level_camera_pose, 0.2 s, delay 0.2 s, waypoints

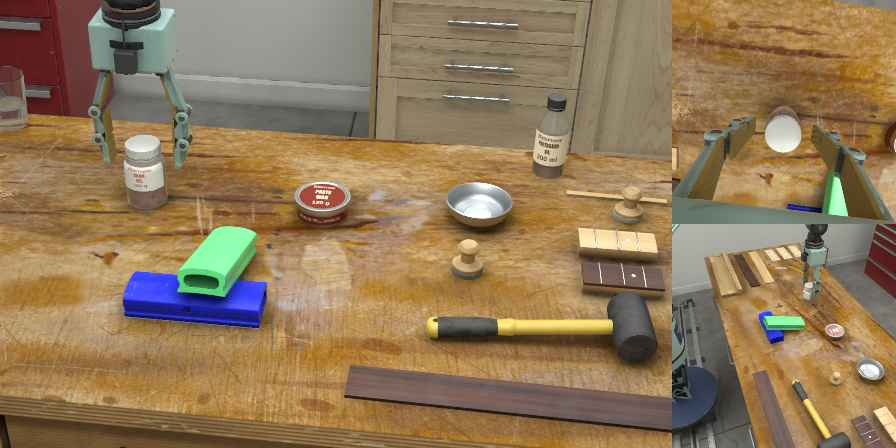R -307 924 1592, 0 100 -1, 99 0 -11, 105. Camera 1019, 1 56 83, 100 -1 0
R423731648500600499599500489105

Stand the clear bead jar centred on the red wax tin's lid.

R423738648500600500599500488096
